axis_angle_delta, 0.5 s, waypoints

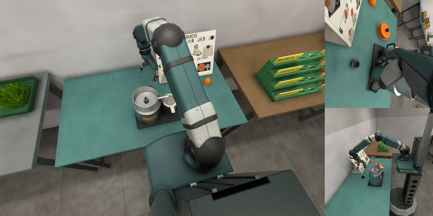R 583 105 173, -9 44 -89, -63 -72 -29, 77, tips 15 1 124, 21 93 125, 5 92 125. Base. Head -14 63. Camera 1 157 848, 44 -11 -89, -25 -97 0

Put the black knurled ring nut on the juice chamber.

position: 0.7 -0.4 -10.0; rotation: -0.59 0.20 -0.79 35.1; thumb: 0.0 0.0 0.0; index: 0.0 0.0 0.0; middle: 0.0 0.0 0.0
base: 0.0 0.0 0.0
